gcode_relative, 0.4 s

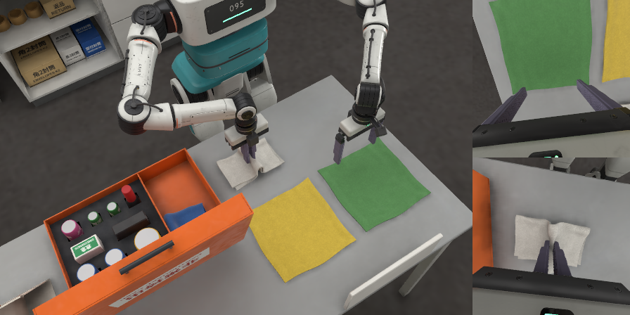R 396 -132 40, 0 0 -100, 0 100 0, 10. L 573 154 68, 0 0 -100, 0 -100 0, 128. Base. Camera 1114 -496 1253, -51 22 -83, 51 86 -8

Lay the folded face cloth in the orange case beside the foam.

T1 G91 G1 X-1.6 Y-1.2 Z53.3 A-0.1 B0.0 C0.0 S7.3
